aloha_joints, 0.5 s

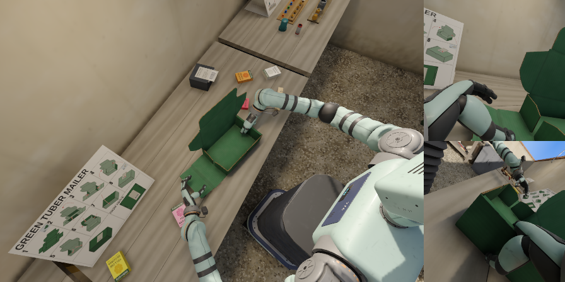R joints 50 33 -33 74 110 -90 -33, 533 -117 15, 0 5 -100, 2 100 5, 7, tips 12 32 101, 13 51 104, 3 52 103. L joints 14 57 -16 103 95 -26 43, 521 254 90, 21 -87 -45, -98 -21 -5, 62, tips 12 -2 104, 18 -76 106, 3 -77 105. Torso joints 243. Base. Camera 325 312 937, 30 -26 -92, -73 -68 -4
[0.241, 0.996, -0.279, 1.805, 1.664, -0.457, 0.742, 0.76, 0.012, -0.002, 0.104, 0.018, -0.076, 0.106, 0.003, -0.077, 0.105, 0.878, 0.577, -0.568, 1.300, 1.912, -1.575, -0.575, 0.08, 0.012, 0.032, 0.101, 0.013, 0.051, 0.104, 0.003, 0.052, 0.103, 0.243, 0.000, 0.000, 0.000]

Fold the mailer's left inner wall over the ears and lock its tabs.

[0.209, 1.015, -0.308, 1.694, 1.270, -0.409, 0.966, 0.76, 0.012, -0.002, 0.104, 0.018, -0.075, 0.106, 0.002, -0.077, 0.105, 0.877, 0.574, -0.566, 1.295, 1.912, -1.572, -0.583, 0.00, 0.013, 0.041, 0.097, 0.014, 0.050, 0.103, 0.004, 0.052, 0.103, 0.242, 0.000, 0.000, 0.000]
